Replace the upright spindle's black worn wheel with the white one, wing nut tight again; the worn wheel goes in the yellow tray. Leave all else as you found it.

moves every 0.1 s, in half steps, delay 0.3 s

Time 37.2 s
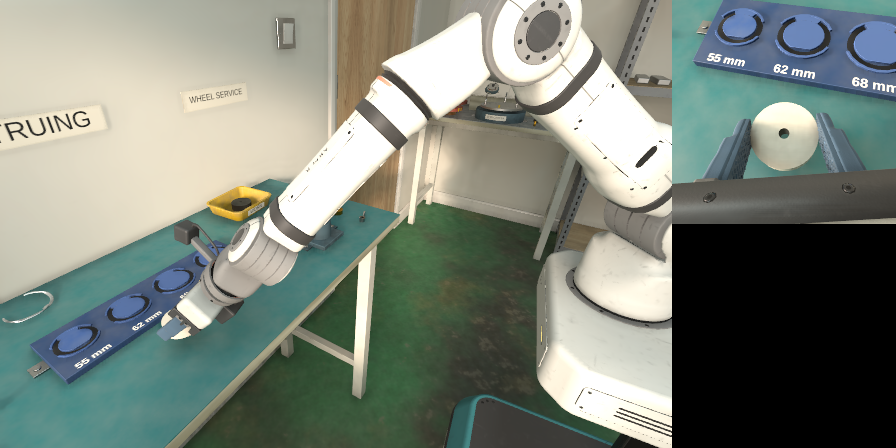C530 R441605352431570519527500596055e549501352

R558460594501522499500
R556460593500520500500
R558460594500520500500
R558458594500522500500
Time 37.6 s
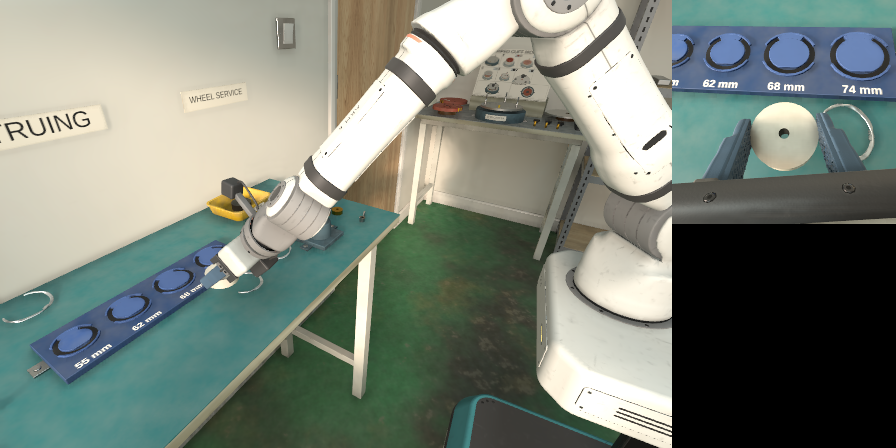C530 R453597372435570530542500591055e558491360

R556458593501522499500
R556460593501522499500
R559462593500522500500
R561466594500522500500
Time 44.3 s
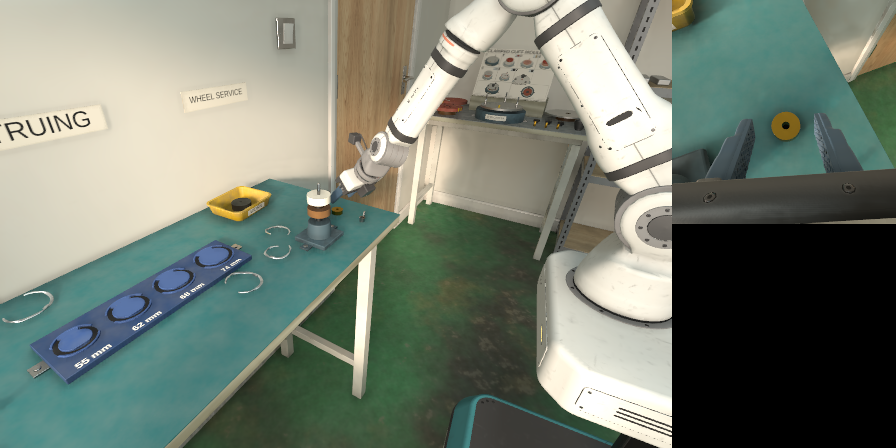C530 R506605464456574551575500566051e576486403

R488540514
R491536511
R493530510
R494514506
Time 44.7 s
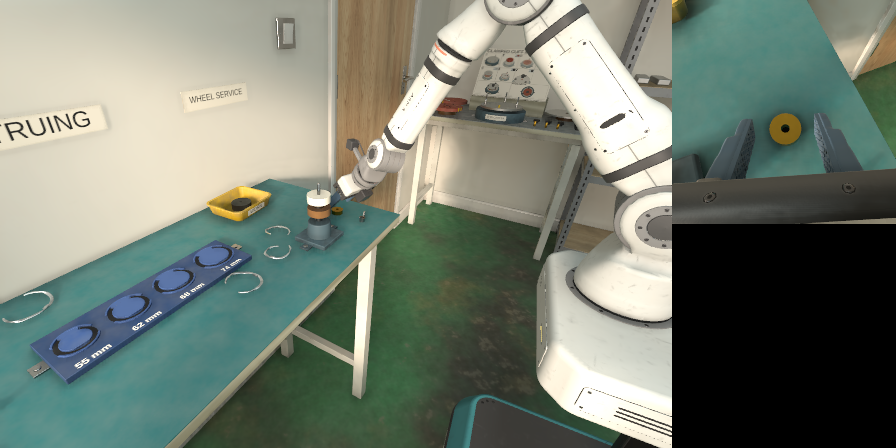C530 R504610466456574551575500566051e572489406

R499504501
hold
R501500499500500500460
R500500500500500500460
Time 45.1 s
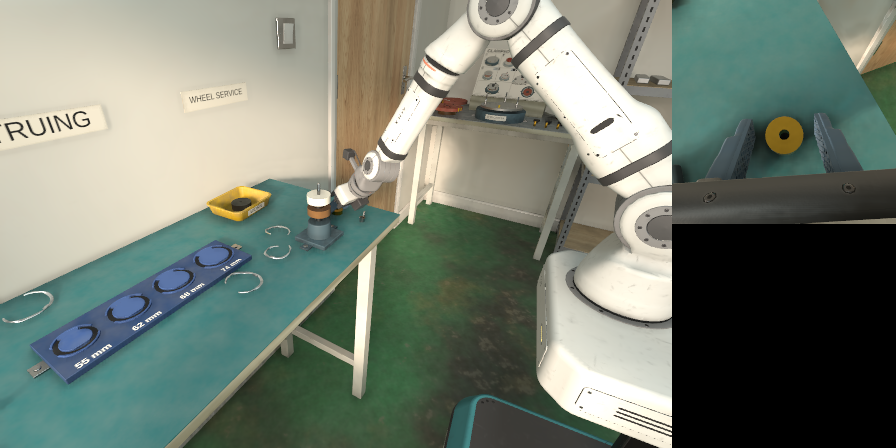C530 R503616468456574551575500566051e569494409

R500498500500500500460
R500498500500500500460
hold
hold
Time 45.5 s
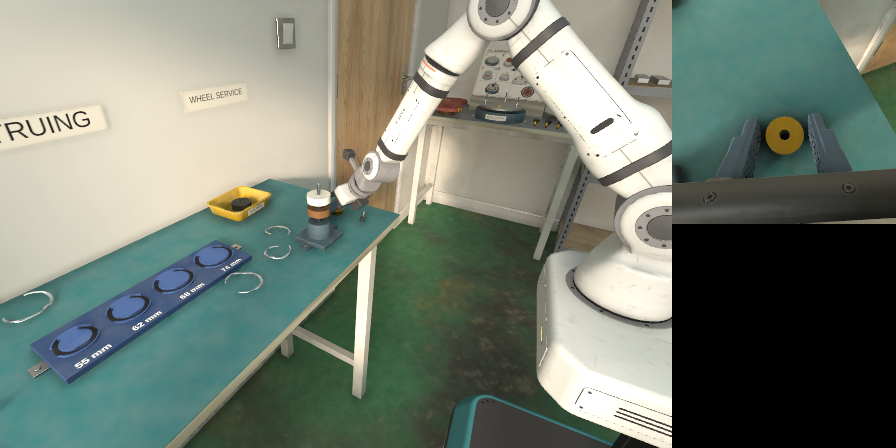C530 R503616468456574551575500566037e569494409

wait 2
R500476500
R500448497
R500426489
R496418482500502500500
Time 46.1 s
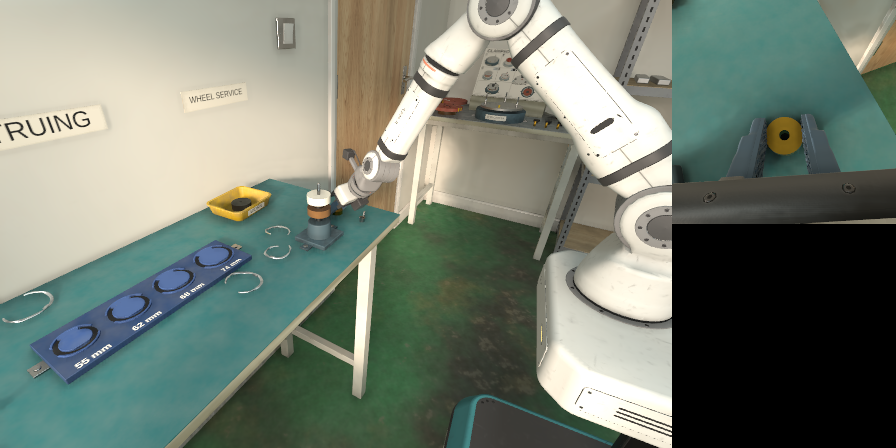C530 R503616468456574551575500566029e569494409

R492414477
R491414473500502500500
R489416466500504500500
R487420457
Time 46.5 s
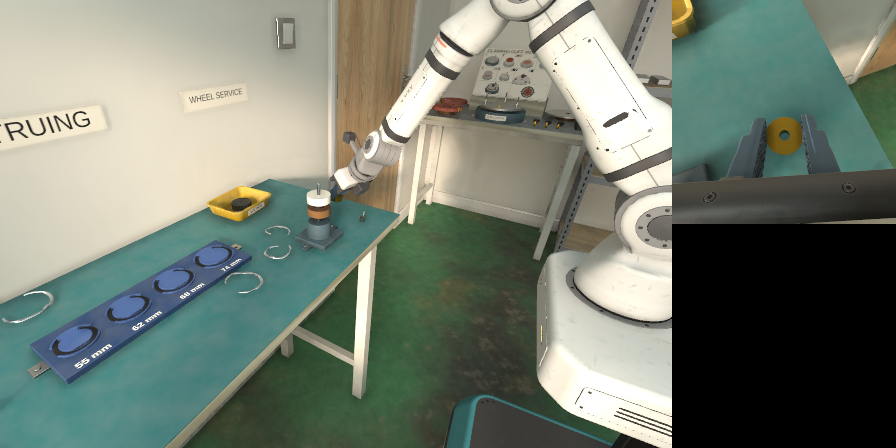C530 R502603466456574551575500566029e575486403

R483432442499504499500
R477446427
R472468416500502500500
R470488412500502500500
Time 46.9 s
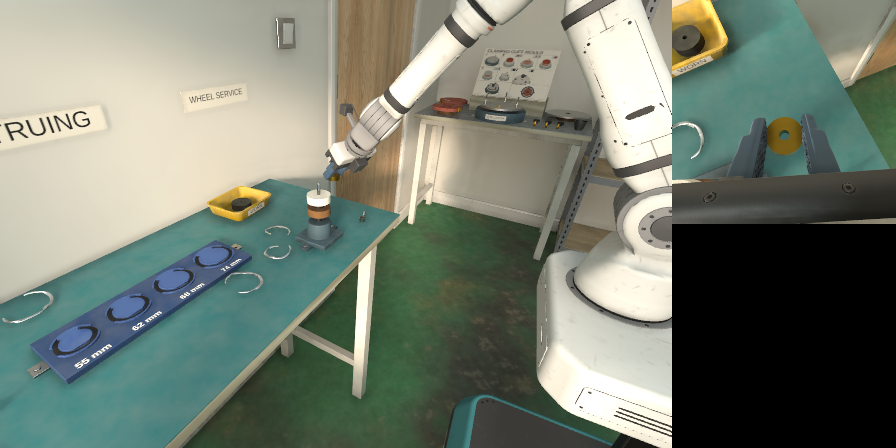C530 R500585459457574552577500564029e583477393

R474500425500504500500
R481502443
R489502469
hold
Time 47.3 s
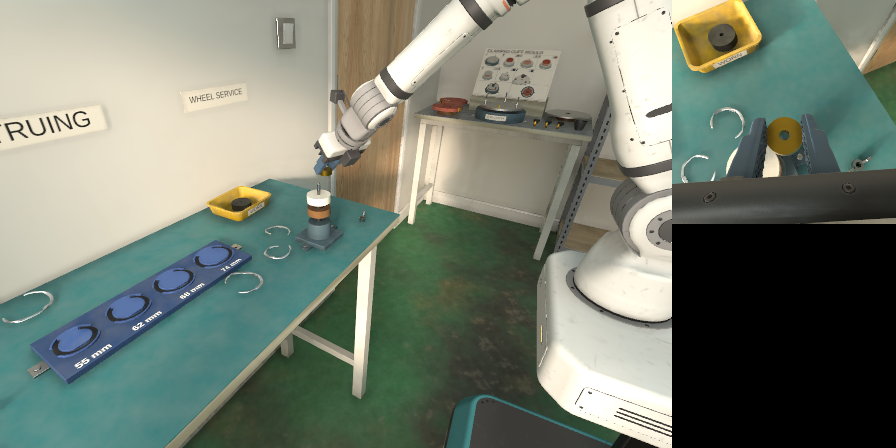C530 R494577442458574553578500563029e584474383

hold
R500500500
hold
R500502500
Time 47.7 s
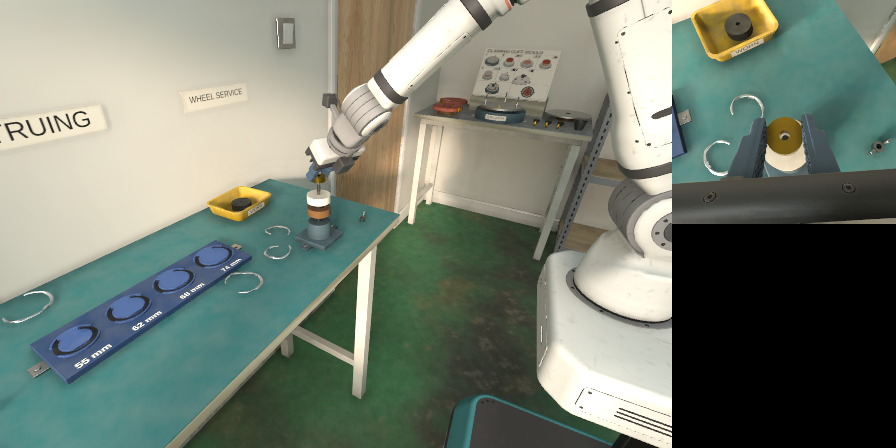C530 R491577434459574553579499562029e583474380

R501508501
R500516500
R499524499
R497526497
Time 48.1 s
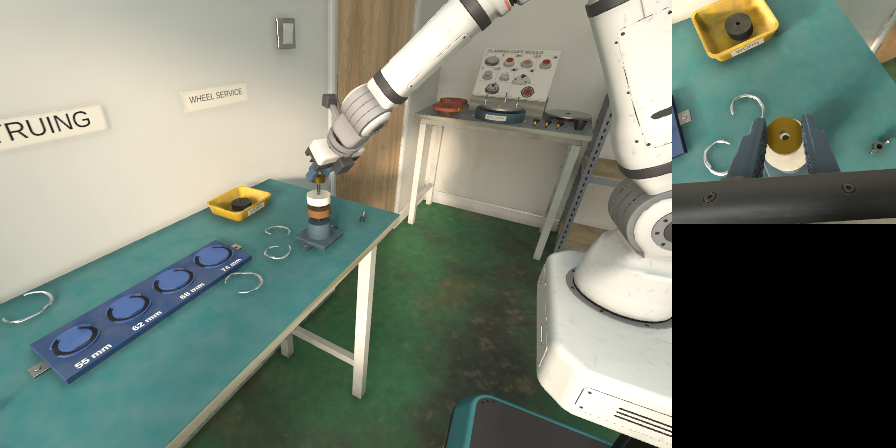C530 R491578434459574553579500562029e583474380

R497526497
R501518499
R504508501
R506504503
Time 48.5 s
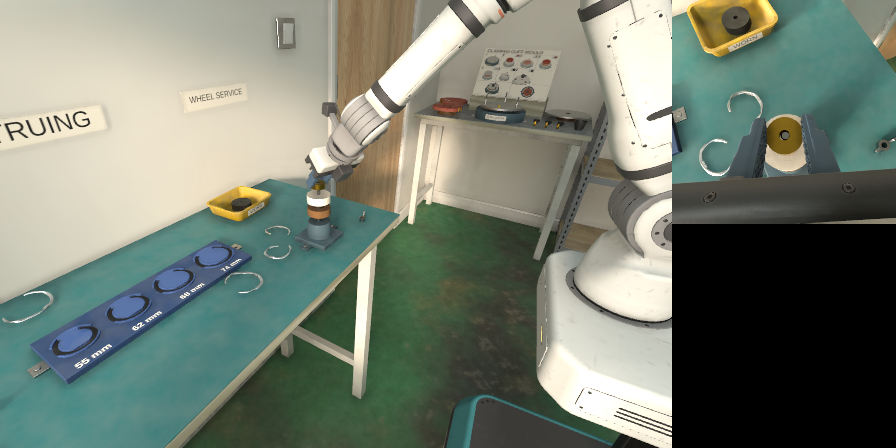C530 R491582434459574553579499562029e580476381

R504504504
hold
hold
R501504501
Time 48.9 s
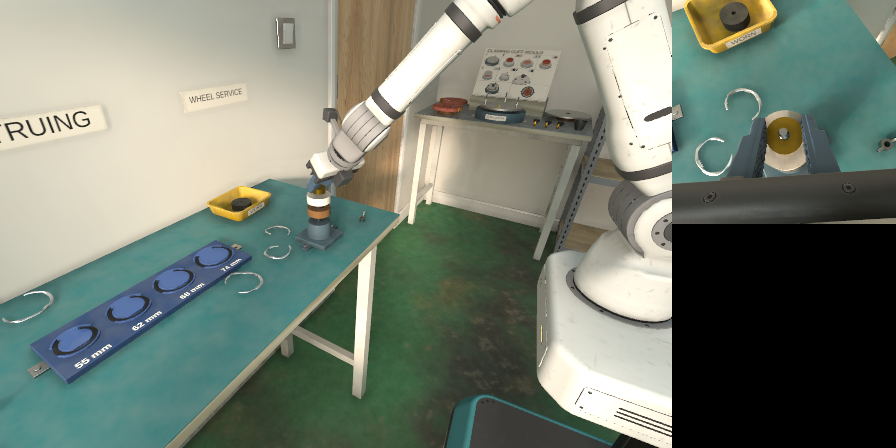C530 R492585435458574553579500562029e579476382

R500510500
hold
hold
R500502500500500500517
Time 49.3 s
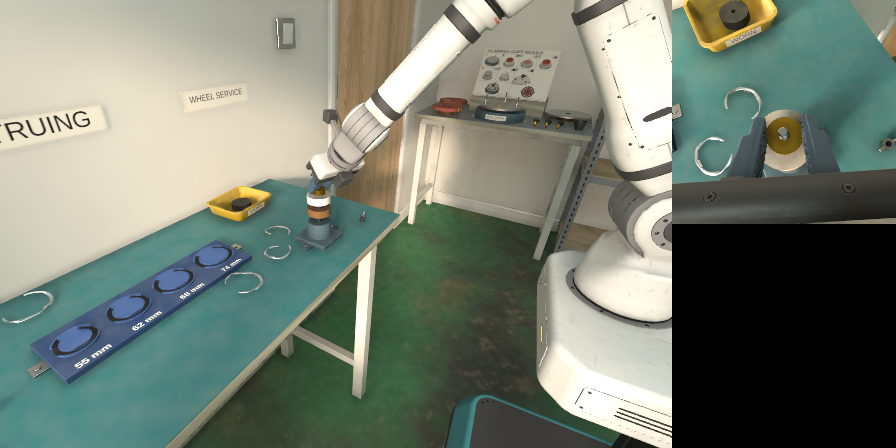C530 R491586435458574553579500562029e579477382

hold
hold
hold
R501496501499500501500
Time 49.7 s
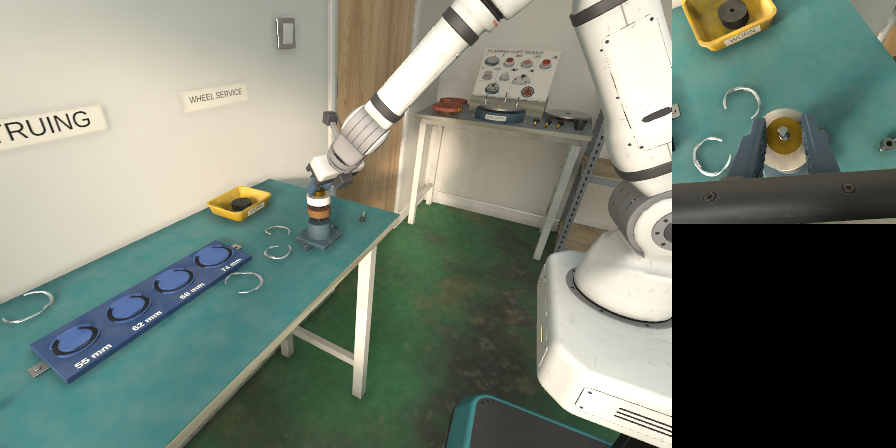C530 R492586435459574553579500562033e578477382

R510478507493506501500
R521458516484514501500
R538456527473522501500
R549470536466530502497
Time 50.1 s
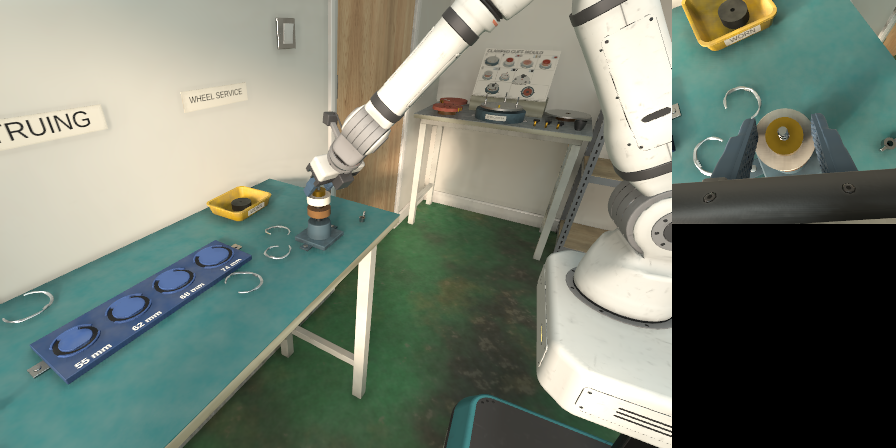C530 R492586435459574553579501561046e578477382

R552490539462536501500
R550510535458540499497
R548532532459544498500
R546548530459548495500
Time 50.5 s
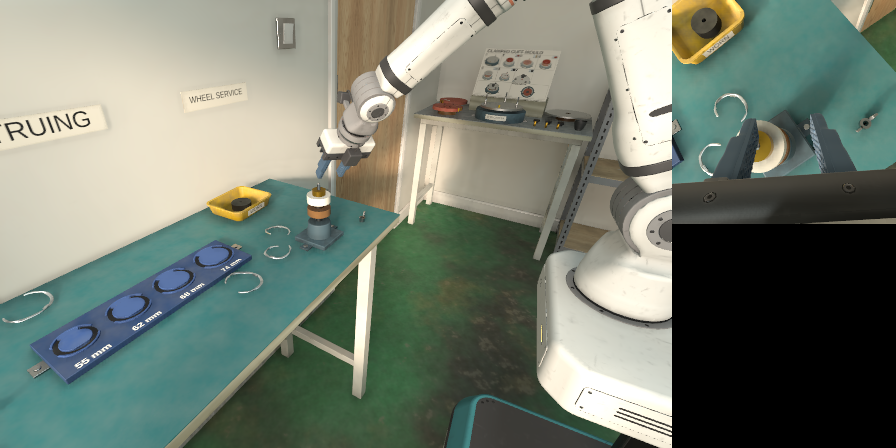C530 R500578441466583544589512545043e586473383

R543558528462548492500
R541566528463548491497
R541572525466550488500
R538574525469550485500
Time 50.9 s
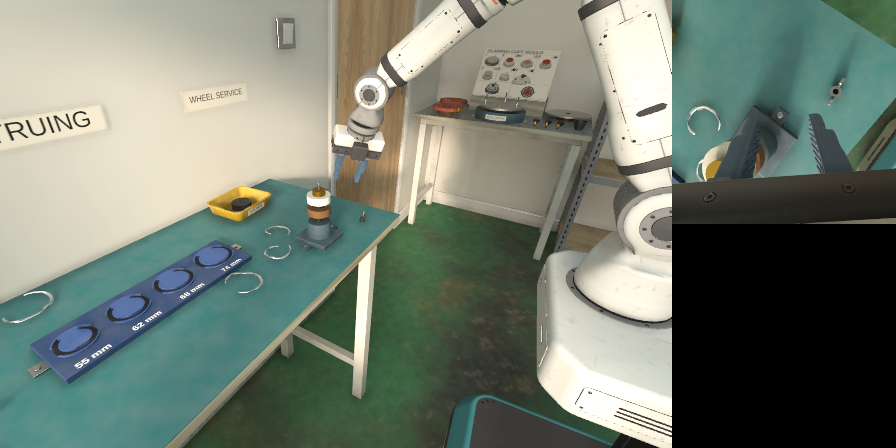C530 R509584448478593528597519514042e586475391

R534564520475544485500
R527550516480534488500
R517530509489520491500
R506512503496508496500
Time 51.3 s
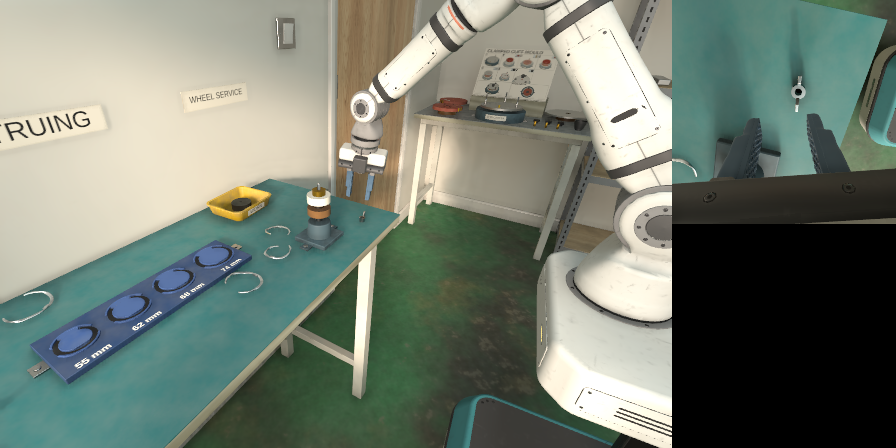C530 R518601454495600507595507470039e579483402

R500502500
hold
hold
R500514500
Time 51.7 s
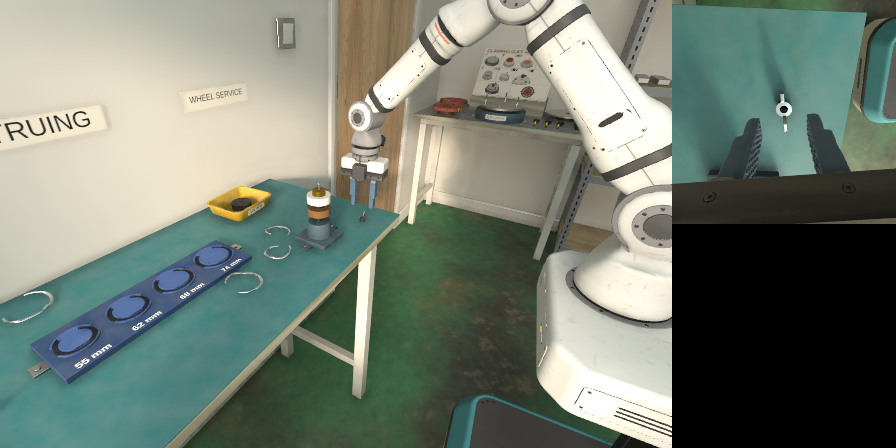C530 R521606455500600500591500458039e576488409

R500536500
R501550501
R501550501
R501536499500498500500
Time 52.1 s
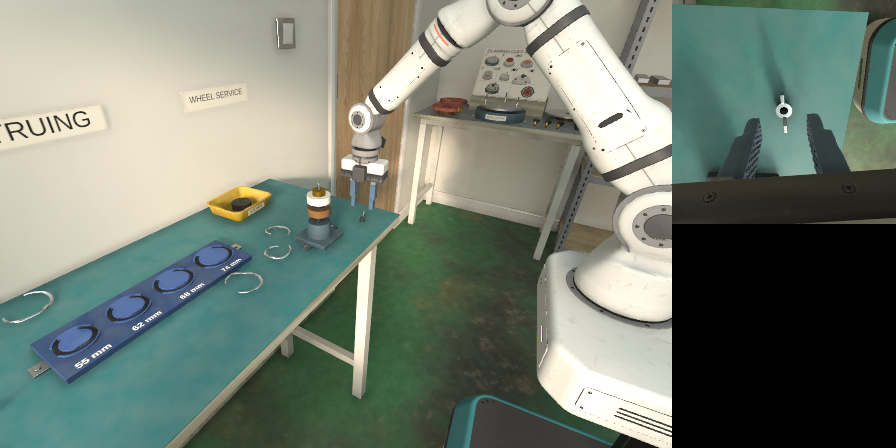C530 R521608455500600500591500458039e576489409

R500516500
hold
R500498500501500501461
hold
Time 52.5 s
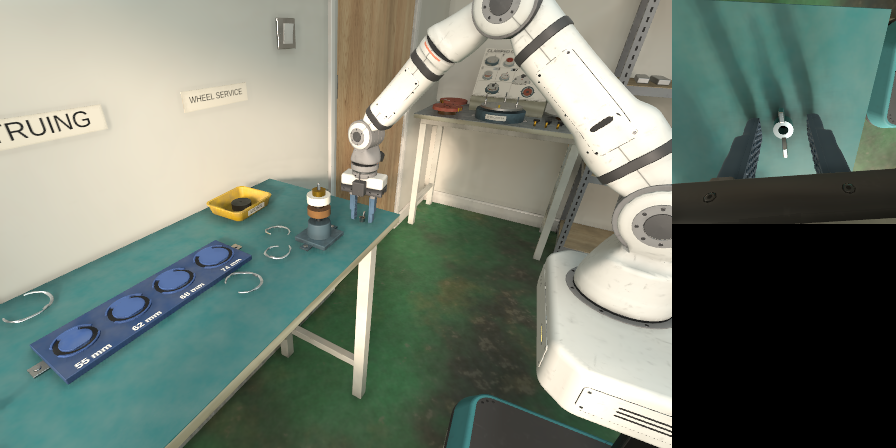C530 R521617455501600500591499459039e572493412

R500498500500500500500
hold
hold
hold
